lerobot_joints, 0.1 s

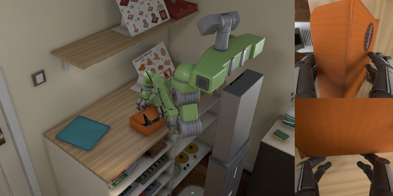R joints -10 23 12 67 144 124 61, 575 -72 44, 1 14 -99, 4 99 14, 70, tips 19 -43 147, 18 43 147, -18 43 146, -18 -42 146. L joints -33 -24 66 71 127 130 -18, 435 -3 119, 18 -1 -98, 98 -4 18, 122, tips 18 69 147, 18 -69 147, -18 -69 146, -18 69 147. Torso joints 802. Base. Camera -556 1209 1357, 53 -61 -58, -76 -65 0
{"right_j1.pos": -10.5, "right_j2.pos": 23.4, "right_j3.pos": 11.5, "right_j4.pos": 67.0, "right_j5.pos": 144.5, "right_j6.pos": 124.2, "right_j7.pos": 61.2, "right_grip.pos": 55, "right_thumb_x.pos": 18.8, "right_thumb_y.pos": -42.9, "right_thumb_z.pos": 146.8, "right_index_x.pos": 18.4, "right_index_y.pos": 43.1, "right_index_z.pos": 147.2, "right_middle_x.pos": -18.4, "right_middle_y.pos": 43.1, "right_middle_z.pos": 146.2, "right_ring_x.pos": -18.4, "right_ring_y.pos": -42.4, "right_ring_z.pos": 146.3, "left_j1.pos": -32.8, "left_j2.pos": -24.0, "left_j3.pos": 65.8, "left_j4.pos": 70.7, "left_j5.pos": 127.5, "left_j6.pos": 130.2, "left_j7.pos": -18.5, "left_grip.pos": 97, "left_thumb_x.pos": 18.3, "left_thumb_y.pos": 68.9, "left_thumb_z.pos": 146.7, "left_index_x.pos": 18.4, "left_index_y.pos": -69.3, "left_index_z.pos": 146.7, "left_middle_x.pos": -18.4, "left_middle_y.pos": -69.0, "left_middle_z.pos": 146.2, "left_ring_x.pos": -18.4, "left_ring_y.pos": 69.0, "left_ring_z.pos": 146.6, "t1.pos": 801.7, "forward.pos": 0.0, "left.pos": 0.0, "turn_left.pos": 0.0}

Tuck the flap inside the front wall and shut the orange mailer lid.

{"right_j1.pos": -10.5, "right_j2.pos": 23.3, "right_j3.pos": 11.5, "right_j4.pos": 67.1, "right_j5.pos": 144.5, "right_j6.pos": 124.1, "right_j7.pos": 61.1, "right_grip.pos": 55, "right_thumb_x.pos": 18.9, "right_thumb_y.pos": -42.9, "right_thumb_z.pos": 146.8, "right_index_x.pos": 18.4, "right_index_y.pos": 43.1, "right_index_z.pos": 146.2, "right_middle_x.pos": -18.4, "right_middle_y.pos": 43.4, "right_middle_z.pos": 146.2, "right_ring_x.pos": -18.4, "right_ring_y.pos": -42.5, "right_ring_z.pos": 146.3, "left_j1.pos": -32.7, "left_j2.pos": -23.8, "left_j3.pos": 66.2, "left_j4.pos": 70.2, "left_j5.pos": 127.3, "left_j6.pos": 130.8, "left_j7.pos": -18.9, "left_grip.pos": 96, "left_thumb_x.pos": 18.3, "left_thumb_y.pos": 67.5, "left_thumb_z.pos": 146.7, "left_index_x.pos": 18.4, "left_index_y.pos": -68.4, "left_index_z.pos": 147.2, "left_middle_x.pos": -18.4, "left_middle_y.pos": -67.1, "left_middle_z.pos": 146.2, "left_ring_x.pos": -18.4, "left_ring_y.pos": 67.5, "left_ring_z.pos": 146.6, "t1.pos": 801.8, "forward.pos": 0.0, "left.pos": 0.0, "turn_left.pos": 0.0}
